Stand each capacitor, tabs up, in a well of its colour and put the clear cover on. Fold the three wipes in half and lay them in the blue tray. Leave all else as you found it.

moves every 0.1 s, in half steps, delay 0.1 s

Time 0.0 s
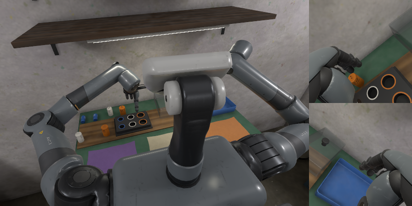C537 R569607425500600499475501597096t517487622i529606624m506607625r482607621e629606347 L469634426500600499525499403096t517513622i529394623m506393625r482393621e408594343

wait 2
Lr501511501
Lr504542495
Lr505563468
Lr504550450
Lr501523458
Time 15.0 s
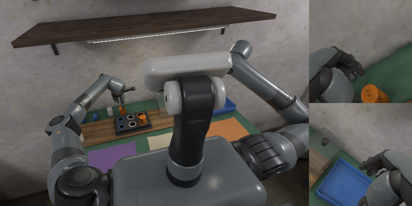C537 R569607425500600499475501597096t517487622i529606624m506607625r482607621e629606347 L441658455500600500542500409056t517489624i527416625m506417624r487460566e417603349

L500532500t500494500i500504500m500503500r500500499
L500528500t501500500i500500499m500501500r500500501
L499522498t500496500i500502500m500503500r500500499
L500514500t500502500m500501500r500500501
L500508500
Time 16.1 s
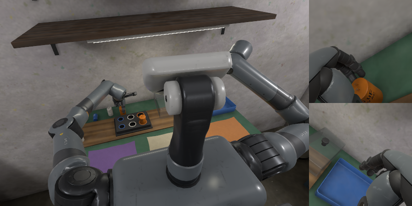C537 R569607425500600499475501597096t517487622i529606624m506607625r482607621e629606347 L441666455500600500542500409048t517486624i526421625m506421624r487460567e418607350

Lt500495500i499505500m500505500
Lt500496500i499506500m500505500
Lt500496500i499506500m500505500
Lt500496500i499506500m500505500
Lt500500499i500501500m500505500
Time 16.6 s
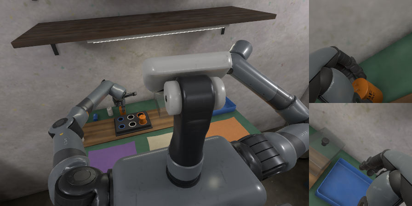C537 R569607425500600499475501597096t517487622i529606624m506607625r482607621e629606347 L441666455500600500542500409034t517480624i526429625m506429624r487460567e418607350

Lt500498499i500502499m500501500
Lt500493499i500504499m500501499r500500499
Lt501488499i500506499m500502499r500500497
Lt501490499i500505499
Li500506499m500504499r500500497
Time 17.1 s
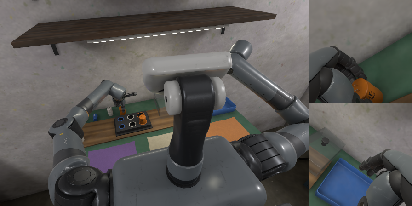C537 R569607425500600499475501597096t517487622i529606624m506607625r482607621e629606347 L441666455500600500542500409032t517479624i526431625m506430624r487460565e418607350

Lr500500497
Lt501491498r500500497
Lt501490498r500500497
Lr500500497
L500498500
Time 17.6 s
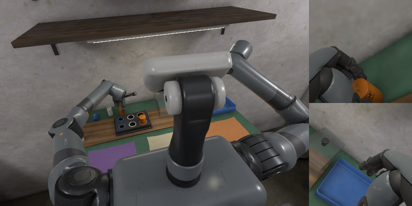C537 R569607425500600499475501597096t517487622i529606624m506607625r482607621e629606347 L441666455500600500542500409031t517478624i526431625m506430624r487460560e418607350

L500492500r500499498
L500484500t501489498i499507498r500499498
L500468500
L501454497m500505499r500499499
L503440496t502488498
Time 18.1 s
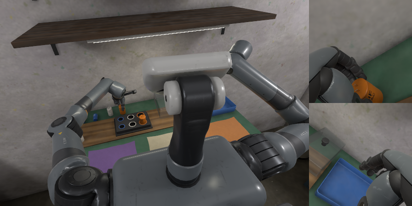C537 R569607425500600499475501597096t517487622i529606624m506607625r482607621e629606347 L441660455500600500542500409031t516478624i526431625m506431624r487459557e417604349

L509436496500496500500r500499499e499482503
L533452486500486500500m500505498e505484506
L557476476500476500500e519488515
L574492470498470501500
L581494469499468498500
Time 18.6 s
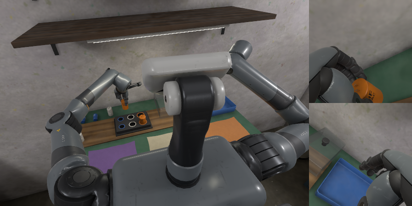C537 R569607425500600499475501597096t517487622i529606624m506607625r482607621e629606347 L450650451500600500553500415031t517479624i526431625m506431624r486458556e418601351

L578500468500468500500
L569500473498472501500
L557504476498478501500
L546508480500482500500
L530512488500488500500
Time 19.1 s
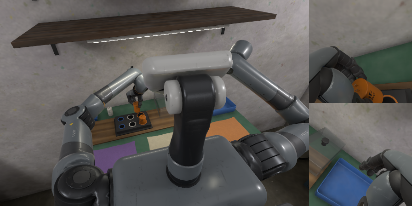C537 R569607425500600499475501597096t517487622i529606624m506607625r482607621e629606347 L469650444500600500573500431031t517479624i526431625m506431624r486458556e429599356

L517516494500492500500
L507516496
L502514499
L500508500
hold
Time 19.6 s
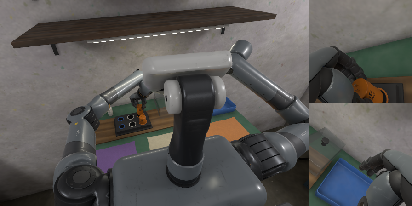C537 R569607425500600499475501597096t517487622i529606624m506607625r482607621e629606347 L472654442500600500576500435031t517479624i526431625m506431624r486458556e433601358

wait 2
L497502499
L497506499
L497510499
L500514500
L500520500
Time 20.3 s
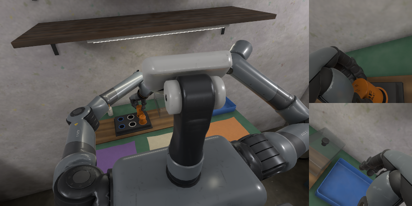C537 R569607425500600499475501597096t517487622i529606624m506607625r482607621e629606347 L472656442500600500576500435031t517479624i526431625m506431624r486458556e432601357

L500522500
L500520500
L500516500
L500512500
L500508500
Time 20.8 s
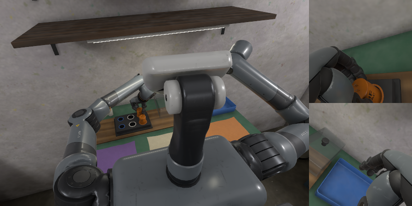C537 R569607425500600499475501597096t517487622i529606624m506607625r482607621e629606347 L472661442500600500576500435031t517479624i526431625m506431624r486458556e433604357

hold
hold
Lt500490498i500505499m500503499
Lt500497500i500502500m500501500
Lt500501500i500499500m500499500
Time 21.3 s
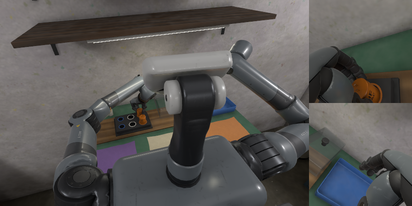C537 R569607425500600499475501597096t517487622i529606624m506607625r482607621e629606347 L472662442500600500576500435031t517479624i526431625m506431624r486458556e433604357

Lt500501500i500499500m500499500
Lt500502500i500498500m500498500
Lt500502500i500498500m500498500
Lt500505500i501493500m500494500r500501502
Li501493500m500493500r500501505
Lr500500506
Lt500501500r500501506
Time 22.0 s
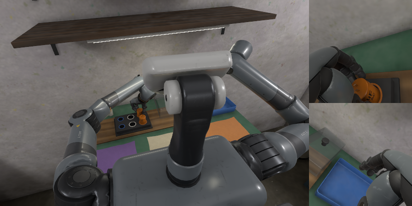C537 R569607425500600499475501597096t517487622i529606624m506607625r482607621e629606347 L472662442500600500576500435044t517484624i526424625m506424624r487459558e433604357

Lr500501505
Lr500501504
hold
hold
L499494498
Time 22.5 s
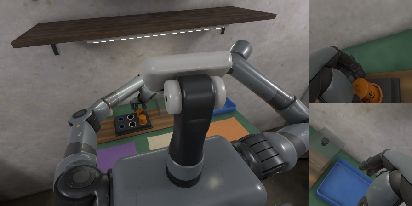C537 R569607425500600499475501597096t517487622i529606624m506607625r482607621e629606347 L472662442500600500576500435047t517485624i526422625m506422624r487460566e433604357

L499486498i500499500m500499500
L500472500
L500460500t500501500i500499500m500499500
L496450500i500499500m500499500
L487444502500502500500i500499500m500499500e487482497
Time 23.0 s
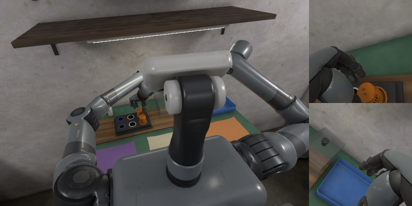C537 R569607425500600499475501597096t517487622i529606624m506607625r482607621e629606347 L471655442500600500576500435049t517486624i526421625m506421624r487460566e432601357

L463460507500508500500t500501500
L438482515500514500500i500499500m500499500
L420496519499516498500
L414502520499518498500t500501500i500499500m500499500
L412502521500518500500
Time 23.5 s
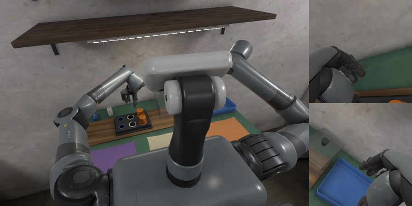C537 R569607425500600499475501597096t517487622i529606624m506607625r482607621e629606347 L455649446501600500567500426051t516487624i527420625m506419624r487460566e422598353

L414502520501518502500t500501500i500499500m500499500
L416502519500518500500
L416502519500516500500t500501500i500499500
L422504519500516500500
L432506516502514499500
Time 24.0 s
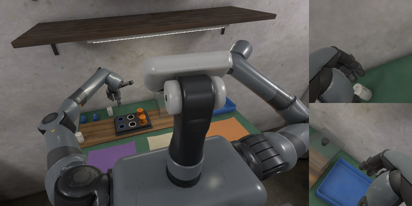C537 R569607425500600499475501597096t517487622i529606624m506607625r482607621e629606347 L432649452500600499554499416053t516488624i527418625m506418624r487460566e413599347

L442510513502510499500
L456518511500506500500
L471522510501504502500
L481522507
L488518504
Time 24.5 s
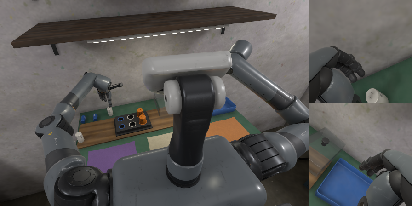C537 R569607425500600499475501597096t517487622i529606624m506607625r482607621e629606347 L422653454500600500549500413053t516488624i527418625m506418624r487460566e412601346

L494512501
L498506501
hold
L500500500
hold
hold
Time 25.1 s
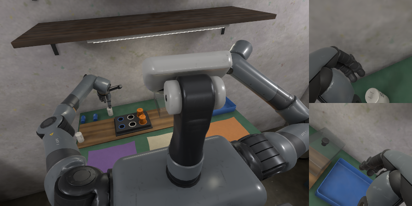C537 R569607425500600499475501597096t517487622i529606624m506607625r482607621e629606347 L420656455500600500549500413053t516488624i527418625m506418624r487460566e413602346

L499504498
L499512498t501498500i500502500m500502500
L500522500t501496500e504520498
L501530502t500498500e505518502
L500534500t500498500i500501500m500501500e504516498
L500532500t500494499i500504499m500504499r500500498
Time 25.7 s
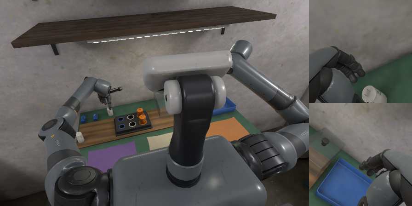C537 R569607425500600499475501597096t517487622i529606624m506607625r482607621e629606347 L420660455500600500549500413049t517485624i527420625m506420624r487460566e413604346

L502526499t500499500i500501500m500501500r500500501
L500522500t500495500i500503500m500503500r500500499
L500516500t500502500i500500501m500500501r500500501
L499510498
Li500499500
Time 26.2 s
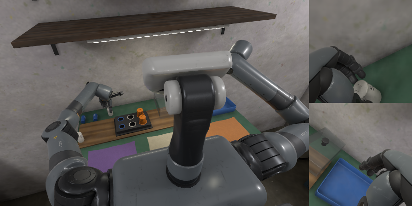C537 R569607425500600499475501597096t517487622i529606624m506607625r482607621e629606347 L420667455500600500549500413042t517481624i526423625m506423624r487460566e414607346

L500500500
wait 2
Lt500497500i500503500m500503500
Lt500495500i500505500m500506500
Lt500495500i499505500
Lt500496500i499506500m500506500
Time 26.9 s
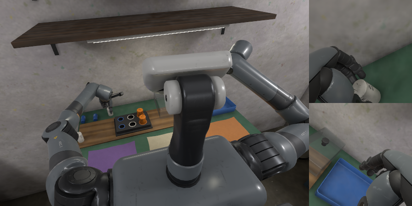C537 R569607425500600499475501597096t517487622i529606624m506607625r482607621e629606347 L420668455500600500549500413040t517482623i526425625m506425625r487460566e414608346

Lt500496500i499506500m500506500
Li499506500m500506500
Lt500496500i499506500m500506500
Lt500501500i499506500m500506500
Lt500498499i500502499m500502499
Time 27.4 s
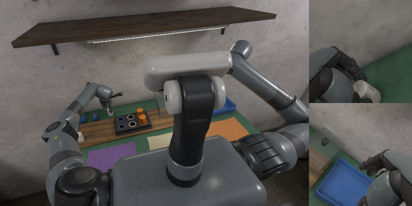C537 R569607425500600499475501597096t517487622i529606624m506607625r482607621e629606347 L420668455500600500549500413027t517477624i525433625m506434625r487460566e414608346

Lt501492499i500502499m500502498r500500499
Lt501486498i500503499m500503498r500500497
Lt501487498i500505499m500505498
Lt501487497i499507498m500507498r500500497
Li499508498r500500497
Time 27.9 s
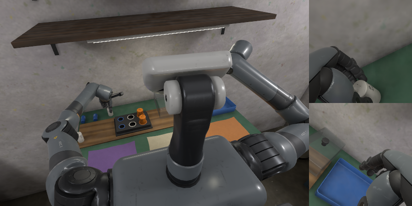C537 R569607425500600499475501597096t517487622i529606624m506607625r482607621e629606347 L420668455500600500549500413025t517476624i525434625m506434625r487460564e414608346

Lr500500497
Lr500500497
hold
Lr500499497
L500492500
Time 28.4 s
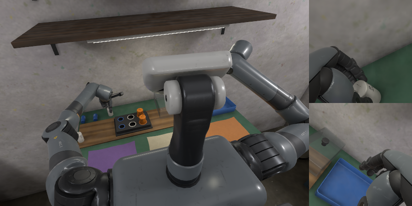C537 R569607425500600499475501597096t517487622i529606624m506607625r482607621e629606347 L420668455500600500549500413025t517476623i525435625m506435625r487459559e414608346

L500484500
L500470500r500499499
L501456497
L501442497
L506436495
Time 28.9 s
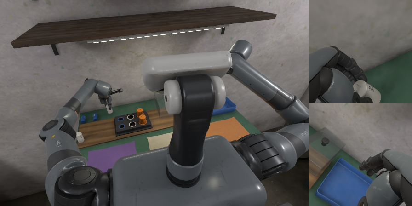C537 R569607425500600499475501597096t517487622i529606624m506607625r482607621e629606347 L420660455500600500549500413025t517476623i525435625m506435625r487458557e413605346

L525450479499502498500
L544470463
L559486448500504500500
L567496442500506500500
L569502441
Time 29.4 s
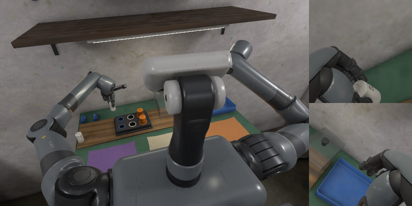C537 R569607425500600499475501597096t517487622i529606624m506607625r482607621e629606347 L431650446500600501547501412025t517476623i525435625m506435625r487458557e408601342

L572502442498504501500
L572502442498506501500
L572502442
L565500446497504499500e495508494
L558500451
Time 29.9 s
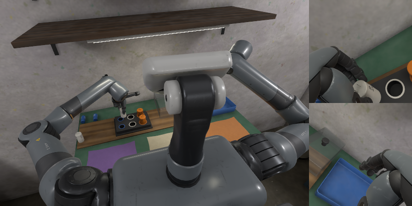C537 R569607425500600499475501597096t517487622i529606624m506607625r482607621e629606347 L450651430500600501544501410025t517476623i525435625m506435625r487458557e404600338

L548506461499504498500
L537510471
L524516481
L516520492
L510520497
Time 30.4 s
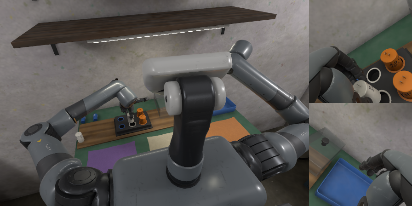C537 R569607425500600499475501597096t517487622i529606624m506607625r482607621e629606347 L460653422500600500542500409025t517476623i525435625m506435625r487458557e404602338

L504514500
L502506499
hold
hold
hold
L498502501
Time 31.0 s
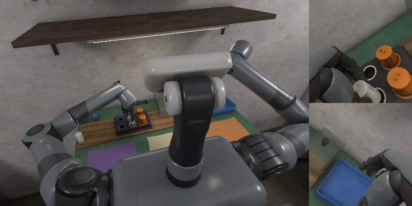C537 R569607425500600499475501597096t517487622i529606624m506607625r482607621e629606347 L461656422500600500542500409025t517476623i525435625m506435625r487458557e405603339

L499506503
L501512502
L500516500
L500518500
L500520500
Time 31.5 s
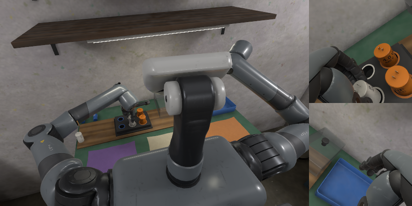C537 R569607425500600499475501597096t517487622i529606624m506607625r482607621e629606347 L461659422500600500542500409025t517476623i525435625m506435625r487458557e405604339

L500520500
L500518500
L500512500
L500508500
hold
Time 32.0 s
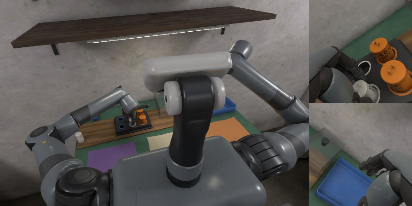C537 R569607425500600499475501597096t517487622i529606624m506607625r482607621e629606347 L461663422500600500542500409025t517476623i525435625m506435625r487458557e405606339

hold
Lt500494499i500503499m500503499
Lt500501500i500501500m500501500
Li500499500m500499500
Lt500501500i500498500m500498500
Lt500501500i500497500m500497500
Lt500503500i500497500m500497500
Lt500507500i501492500m500491500r500501504
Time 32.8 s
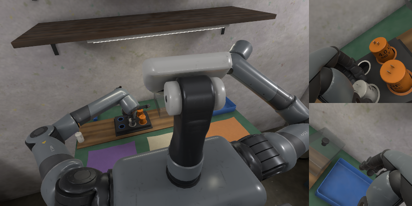C537 R569607425500600499475501597096t517487622i529606624m506607625r482607621e629606347 L461663422500600500542500409029t517478624i525432625m506433625r487458557e405606339

Lt500505500r500502506
Lt500501500r500502506
Lr500501505
Lr500500504
hold
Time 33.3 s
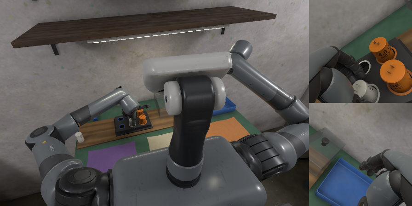C537 R569607425500600499475501597096t517487622i529606624m506607625r482607621e629606347 L461663422500600500542500409042t517483624i526425625m506424625r487460564e405606339

hold
L499494498
L499484498t500501500i500499500m500499500
L500470500
L498460501t500502500i500498500m500498500
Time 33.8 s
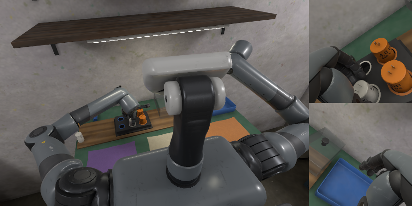C537 R569607425500600499475501597096t517487622i529606624m506607625r482607621e629606347 L461661422501600500542500409042t517482624i526424625m506423625r487460566e405605339

L495450498
L486446494t500502500i500498500
L462460486500498500500
L437478477500494500500t500502500m500499500
L422492474500494500500t500501500i500499500
